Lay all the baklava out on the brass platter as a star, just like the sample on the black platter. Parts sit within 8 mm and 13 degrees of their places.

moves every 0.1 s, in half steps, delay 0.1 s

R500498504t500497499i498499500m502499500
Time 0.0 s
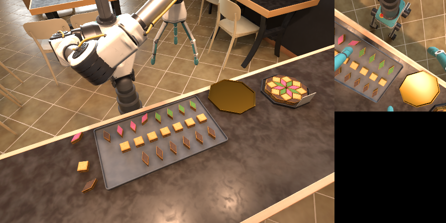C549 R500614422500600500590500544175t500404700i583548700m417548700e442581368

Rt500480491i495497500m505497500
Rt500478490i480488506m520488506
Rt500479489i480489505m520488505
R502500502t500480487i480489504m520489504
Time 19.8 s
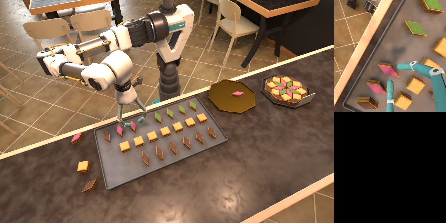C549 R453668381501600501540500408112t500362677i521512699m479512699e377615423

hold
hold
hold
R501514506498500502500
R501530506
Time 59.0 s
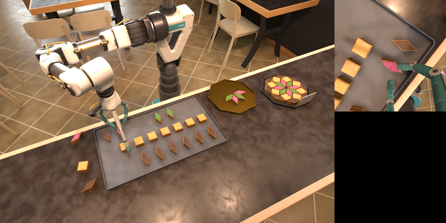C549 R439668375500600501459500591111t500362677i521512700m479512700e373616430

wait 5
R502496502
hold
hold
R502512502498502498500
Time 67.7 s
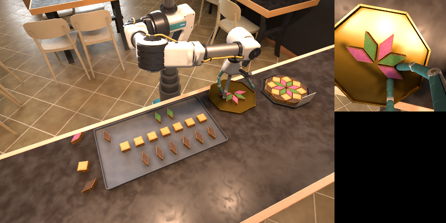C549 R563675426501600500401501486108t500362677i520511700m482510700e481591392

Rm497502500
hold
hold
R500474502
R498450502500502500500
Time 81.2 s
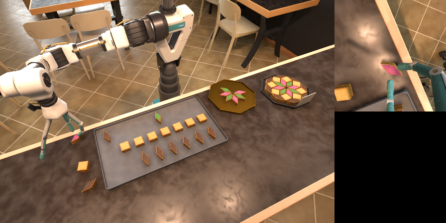C549 R391670368500600500554500584111t500362677i521512700m479512700e364628448

R503534506
R502524504
hold
R502504502
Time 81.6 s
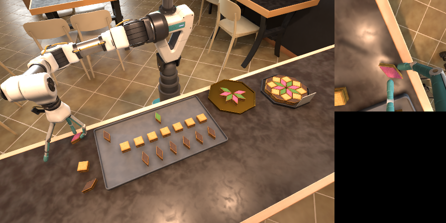C549 R391675368500600500553500585111t500362677i521512700m479512700e364628449

hold
hold
hold
Ri498499501m502499501
hold
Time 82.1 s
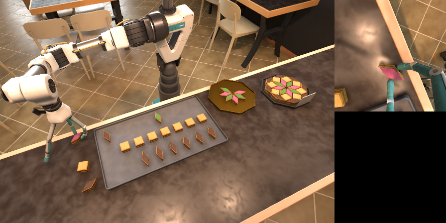C549 R391676368500600500553500585111t500362677i521512700m479512700e364628450

hold
Ri498499501m502499501
hold
Ri498499500m502499500
Ri497498500m503498500
Ri497498500m503498500
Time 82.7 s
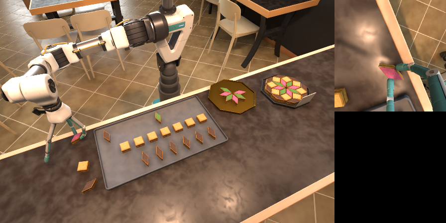C549 R391676368500600500553500585106t500362677i518510701m482510701e364628450

Ri497498500m503498500
Ri496498499m504498499
Ri495498499m505498499
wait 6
R502472502
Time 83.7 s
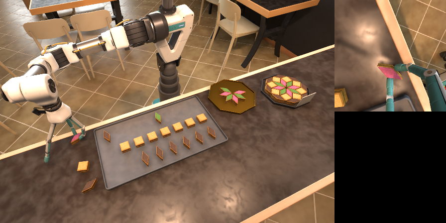C549 R391676368500600500553500585101t500362677i515508701m485508701e364628450

R506448504
R521430510500498500500
R546428520500494500500
R580440533500490500500
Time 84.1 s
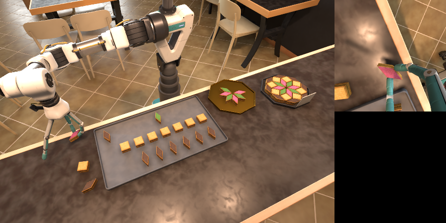C549 R392669369500600500553500585101t500362677i515508701m485508701e364627448

R611454546500488500500
R636470556500486500500
R655484563500484500500
R665492566502482498500
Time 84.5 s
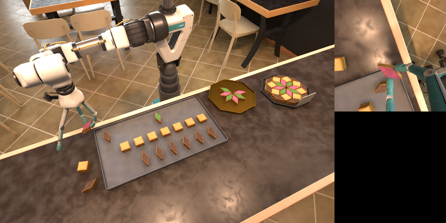C549 R409662375499600499547501588101t500362677i515508701m485508701e365625445

R671496571502482498500
R671496571502482498500
R671498569502482498500
R672498555500482498500
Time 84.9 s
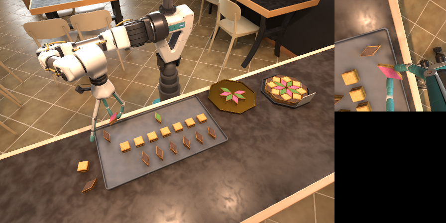C549 R436662385499600499538501592101t500362677i515508701m485508701e369620437

R675498543502482498500
R680496533500482496500
R684496534502482496500
R687496544500482496500
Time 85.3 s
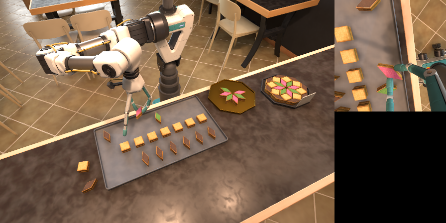C549 R463662391499600500529501596101t500362677i515508701m485508701e380612420

R686498558500482498500
R682498574500482498500
R675498587500482498500
R664496600500482498500
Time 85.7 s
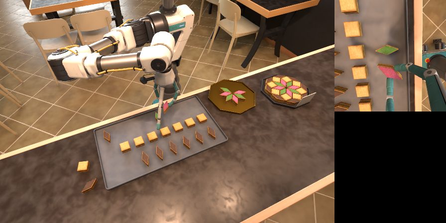C549 R492662399499600500519500598101t500362677i515508701m485508701e403604401

R653496607500482498500
R652496603500482498500
R655498591500482498500
R660498582502482498500
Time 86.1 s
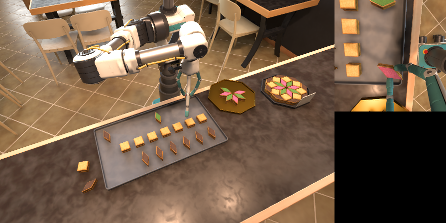C549 R517662414500600499509501600101t500362677i515508701m485508701e430599390

R664498574502482498500
R668498573500482498500
R669500571500482498500
R659506568500484498500
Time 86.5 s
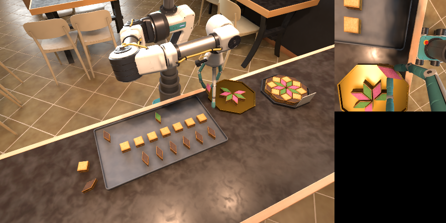C549 R543662425500600500500500600101t500362677i515508701m485508701e461596387

R645516561500484498500
R618526550500488498500
R591530538498490498500e578438549
R556524525e539434537
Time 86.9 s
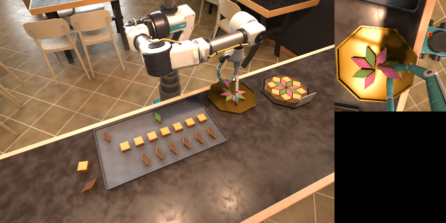C549 R566664434499600501491499600101t500362677i515508701m485508701e486596392

R529510513
hold
hold
hold
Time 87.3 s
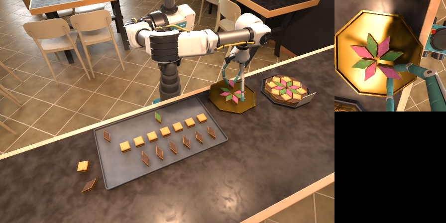C549 R571667436500600500490500599101t500362677i515508701m485508701e492588397

R500498504500500498500
hold
hold
hold
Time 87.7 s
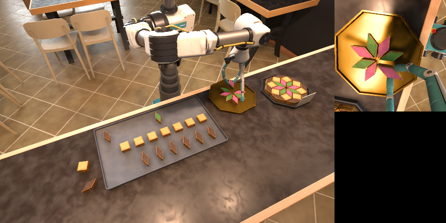C549 R571667436501600500490500599101t500362677i515508701m485508701e491588397

hold
R500518502500498502500
R500534500
R500542500
R502536500
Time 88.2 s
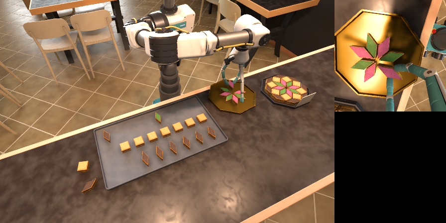C549 R571669436500600500489500599101t500362677i515508701m485508701e492589397

R502526502
R500516502
R500510502
hold
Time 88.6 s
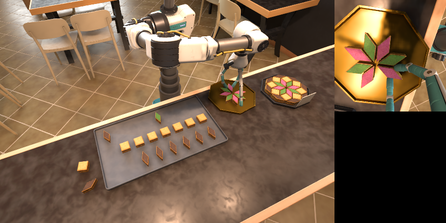C549 R571674436500600500489500599101t500362677i515508701m485508701e492591396

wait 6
R500500502
hold
hold
Ri502501500m498501500
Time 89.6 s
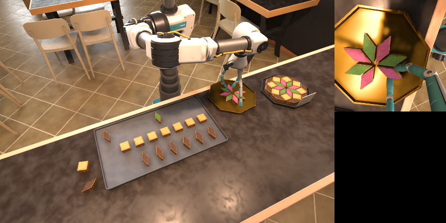C549 R571675436500600500489500599103t500362677i516508701m484508701e492592396

hold
Ri502501499m498501499
Ri502501500m498501500
Ri503502500m497502500
R502498504i502502500m498502500
hold
Ri502502499m498502499
hold
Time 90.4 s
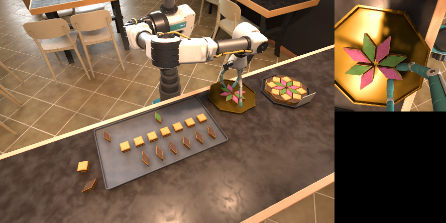C549 R571675436500600500489500599108t500362677i519510701m481511701e492592396

hold
hold
hold
R500474502
R498452502
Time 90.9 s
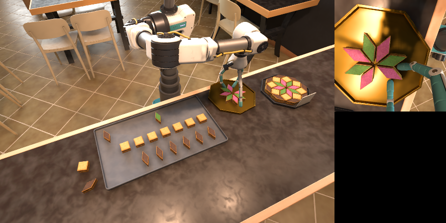C549 R571675436500600500489500599111t500362677i521512700m479512700e492592396

R483434492500498502500
R459436482500496502500
R428448468500494502500
R400462453500492500500
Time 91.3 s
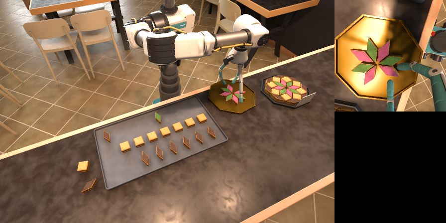C549 R568666434499600500488500599111t500362677i521512700m479512700e489588396

R377474441500490500500
R359486432500488500500
R350494427500486502500e332516472
R346498427500486502500e323518483
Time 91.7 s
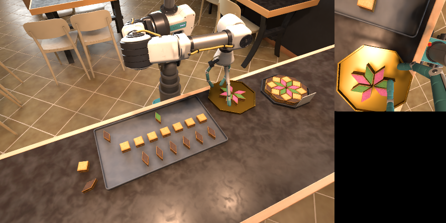C549 R548662425500600500482500598111t500362677i521512700m479512700e470587391

R346498427500486502500
R346496427500486502500
R346496427500486502500
R346496427500486502500
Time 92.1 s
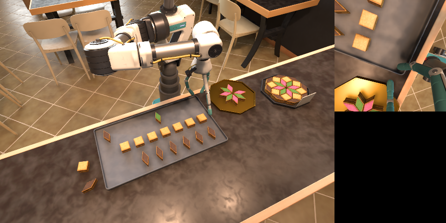C549 R524662413501600500475500597111t500362677i521512700m479512700e441591389

R346498427500488502500
R347500429498488502500e334546558
R355508433498488502500e350544566
R369518439498488502500
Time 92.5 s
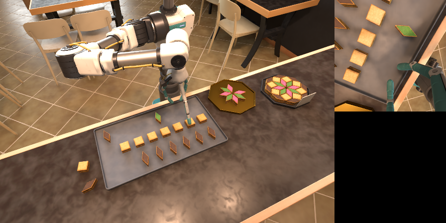C549 R499662401501600500468500595111t500362677i521512700m479512700e414598396

R392530449500490502500
R417538461500492502500
R448530477
hold
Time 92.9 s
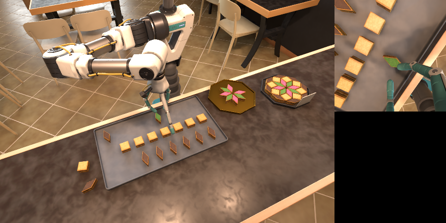C549 R482667393501600500463500593111t500362677i521512700m479512700e396605406

hold
hold
R502498502
hold
hold
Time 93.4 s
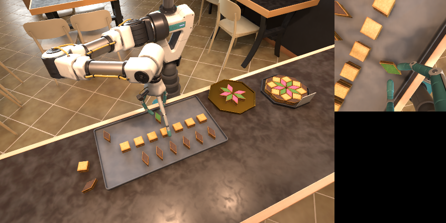C549 R480669392500600500462500593111t500362677i521512700m479512700e393607407

hold
R502496502
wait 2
R502516502
R502532500
R502540500
R502534500
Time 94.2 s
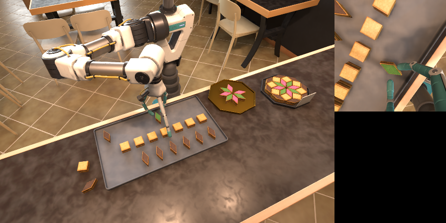C549 R480670392500600500462500593111t500362677i521512700m479512700e393607407

R502520502
hold
hold
hold
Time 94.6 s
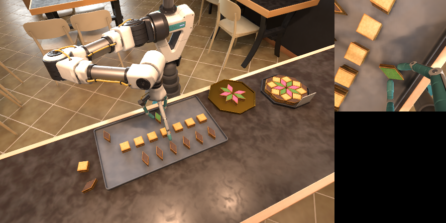C549 R480675391500600500462500593111t500362677i521512700m479512700e393609407

hold
Ri498499501m502499501
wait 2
Ri498499501m502499501
Ri497498500m503498500
Ri497498500m503498500
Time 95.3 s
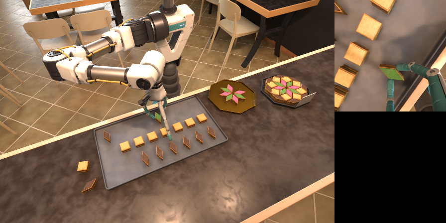C549 R480675391500600500462500593107t500362677i518511702m481511701e393609407

Ri496498500m504498500
hold
Ri495498499m505498499
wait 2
R500474504
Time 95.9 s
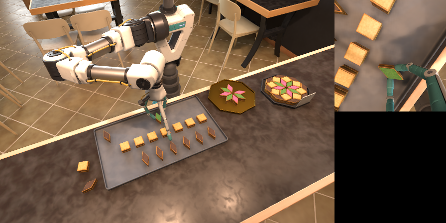C549 R480675391500600500462500593103t500362677i516508702m484509702e393609407

R504450504500502500500i495499499
R521434512500506500500
R544436524500514500500e536466477
R579448537500524500500e564456459
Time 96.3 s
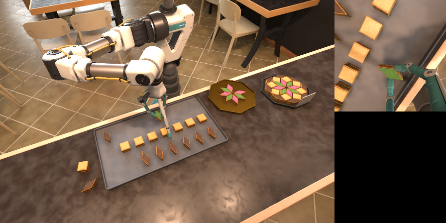C549 R480670392500600500463500593102t500362677i515508702m484508702e394607407

R608462549500534502500e595450446
R635476562500542500500e622452438
R653488569500548500500e644454438
R662494576500550500500e659454443
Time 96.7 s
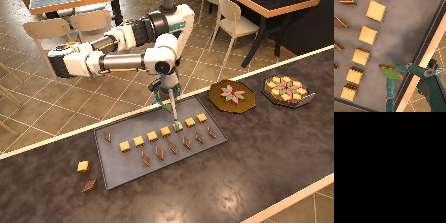C549 R495663398499600500478500598102t500362677i515508702m484508702e408600399

R666496578500552500500e672452456
R668498579500554498500
R668498577500554498500
R666498578500554498500
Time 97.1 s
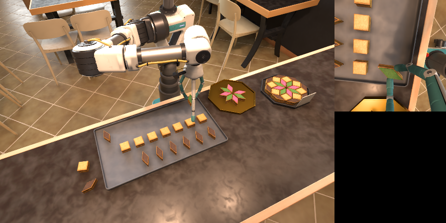C549 R521662409499600500506500600102t500362677i515508702m484508702e435591390

R666498576500552498500
R666498576500552498500e671474523
R664500576500552498500e670478536
R656508574500550498500
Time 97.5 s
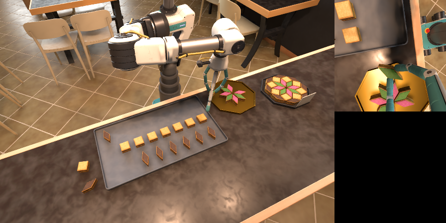C549 R547662420499600500534500594102t500362677i515508702m484508702e465586391

R643516566498546498500
R618526556498538496500
R591530544498530498500
R556524529
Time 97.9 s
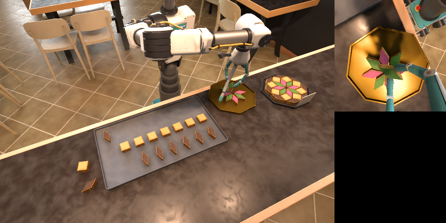C549 R571665430499600500557501582102t500362677i515508702m484508702e489584398

hold
R509504507
R502500502500500498500
R500500502500500498500
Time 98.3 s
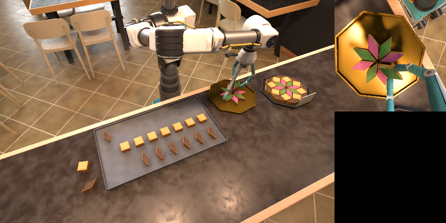C549 R578668433499600500564501577102t500362677i515508702m484508702e496585400

hold
hold
R499512506500502500500
R499526506500504500500
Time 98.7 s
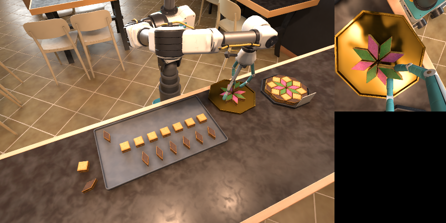C549 R578668433500600500564500577102t500362677i515508702m484508702e496586400

R499534506
R502532504
R502522504
R502516504
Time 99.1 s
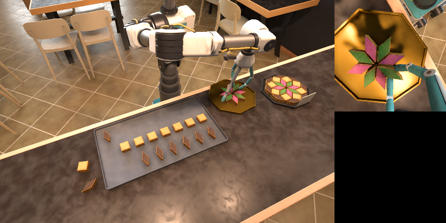C549 R577672434500600500565500576102t500362677i515508702m484508702e496588399

hold
hold
hold
hold
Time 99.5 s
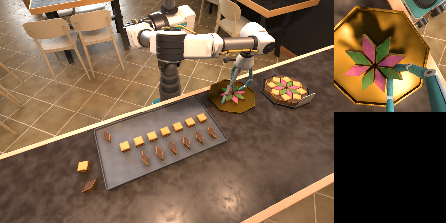C549 R578675434500600500565500576102t500362677i515508702m484508702e497589399

Ri502501500m498501500
Ri502501499m498501499
hold
Ri503502500m497502500
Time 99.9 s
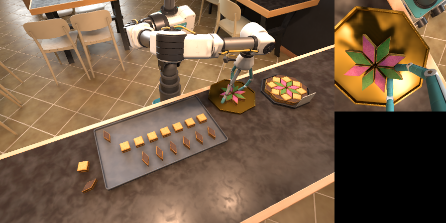C549 R578675434500600500565500576104t500362677i516509701m483509701e497589399

Ri502502500m498502500
Ri502501499m498502499
Ri502501499m498501499
Ri502501499m498501499
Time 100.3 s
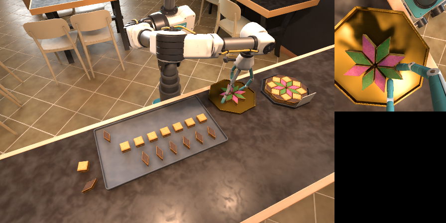C549 R578675434500600500565500576108t500362677i519510700m480511700e497589399

Ri502502500m498501500
Ri502502500m498502500
Ri503502500m497502500
hold
Ri503501500m497502500
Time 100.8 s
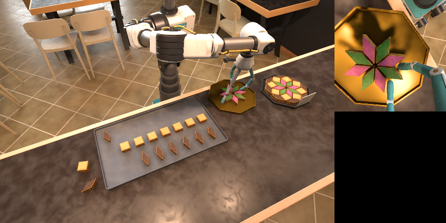C549 R578675434500600500565500576114t500362677i522513700m477514700e497589399

Ri503501500m497502500
R500486502i503502500
R500464502
R492444495500502500500
R479438484500506500500
